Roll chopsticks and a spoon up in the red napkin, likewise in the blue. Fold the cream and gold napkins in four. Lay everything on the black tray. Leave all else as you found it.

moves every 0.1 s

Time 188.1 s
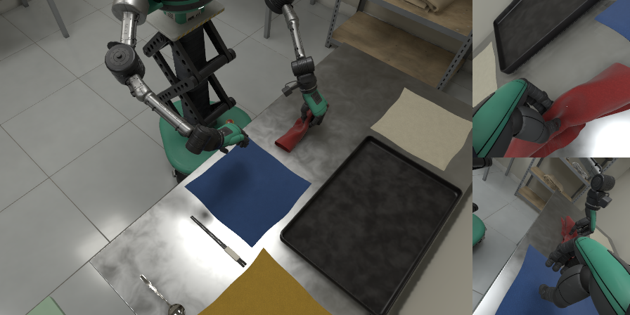C554 R496736430512598513567483572030t515524625i521569625m504570625r487570622l472572609e419678461 L567751468487599512425483564001t517461623i521444625m504447625r487450622l472449609e541685562

hold
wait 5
L500501500499500499500
L499502500t500493498i500505498m500501499r500498499l500498500
L499502501499500499500t499499500i500500499m500497500r500494500l500495500
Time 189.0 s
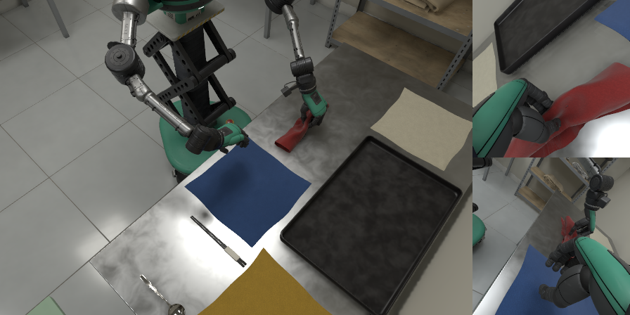C554 R496736430512598513567483572030t515524625i521569625m504570625r487570622l472572609e419678461 L567751468488599511425484565001t517461623i521444625m504446625r487449622l472448609e542685562

L500501501498500498500t498504501i500497500m500494500r500492500l500492500e505500503
Lt498508501i500493500m500491500r500492500l500489500
L499500500499500499500t499506501i500496501m500496501l500494500
L499500500499500498500t500507500i500493500m500494500r500492500l500493500
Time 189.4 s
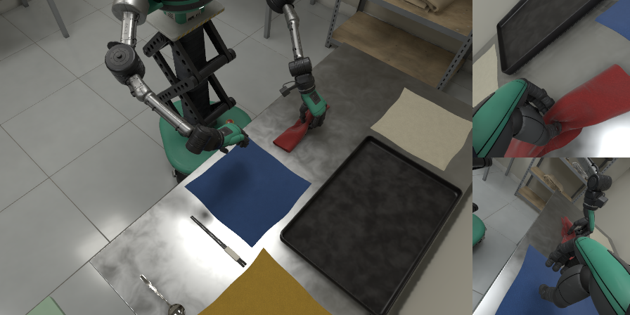C554 R496736430512598513567483572030t515524625i521569625m504570625r487570622l472572609e419678461 L567752468491599509425487565015t515468625i521438626m504439625r487440622l472437609e543685564

L499500501499500498500t500502500i500498500m500498500r500496500l500497500
L500499501498500499500t500506500i500494500m500494500r500493500l500493500
L500499501498500499500t500502500i500498500m500498500r500498500l500497500
L499499501499500499500t500507500i500494500m500493500r500493500l500493500
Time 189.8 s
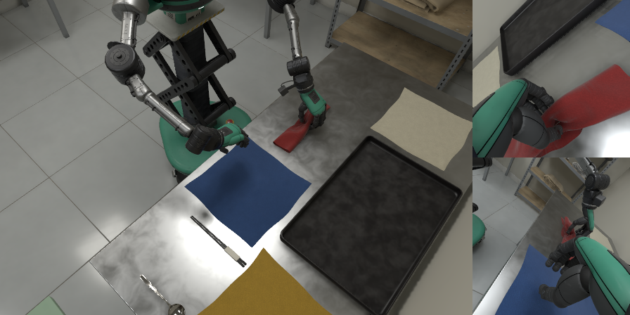C554 R496736430512598513567483572030t515524625i521569625m504570625r487570622l472572609e419678461 L567752468493600506425491565024t515473624i521433625m504434625r487433622l472431610e544686565

L499499501499500499500t500502500i500499500m500498500r500498500l500498500
L499499501499500498500t500506500i500494500m500494500r500494500l500494500
L499498501499500498500t500505500i500495500m500495500r500495500l500495500
L499495501498500499500
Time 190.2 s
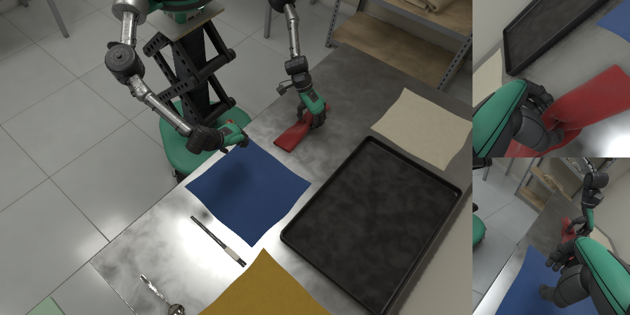C554 R496736430512598513567483572030t515524625i521569625m504570625r487570622l472572609e419678461 L567751469496600505425494565037t515479624i521427625m504427625r487426622l472424610e545687567

L499491502498501499500
L498486502498503498500
L498481502498504498500
L498479502498505498500
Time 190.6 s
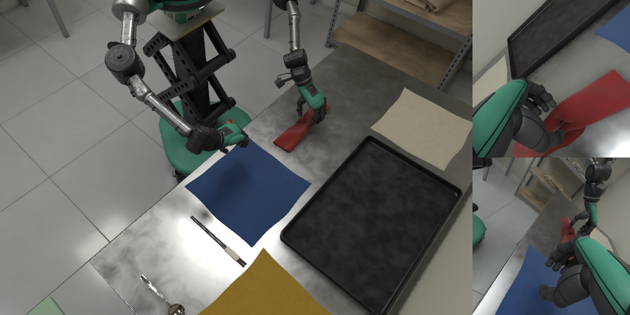C554 R496736430512598513567483572030t515524625i521569625m504570625r487570622l472572609e419678461 L566744469498600502428498569039t515480624i521426625m504426625r487425622l472424610e548686570

L498480502498506498500
L497484502499506498500
L497489502500506499500
L497494501500507499500
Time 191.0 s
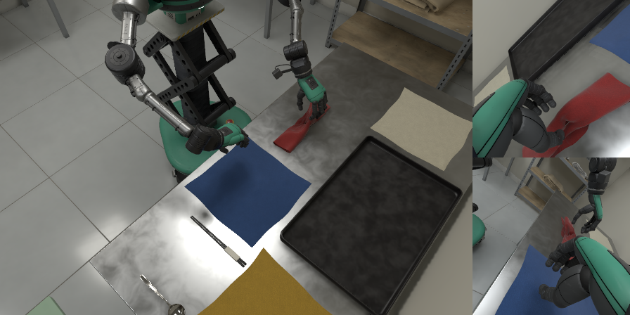C554 R496736430512598513567483572030t515524625i521569625m504570625r487570622l472572609e419678461 L565739470501600500434500575039t515480624i521426625m504426625r487425622l472424610e551685573

L496498501500507500500m500501500r500501500
L496500501500507500500
L497500501500507500500t500499500i500501500l500501500
L496500501500508500500e504497503
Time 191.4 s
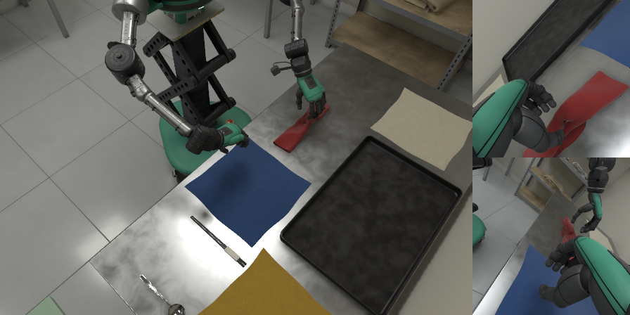C554 R496736430512598513567483572030t515524625i521569625m504570625r487570622l472572609e419678461 L564739470501600500443500582038t515480624i521427625m504427625r487426622l472424610e552685575

L495499501500509500500
L495499501500509500500
L494500500500509500500t500499500i500501500r500501500
L494500500500509500500m500501500
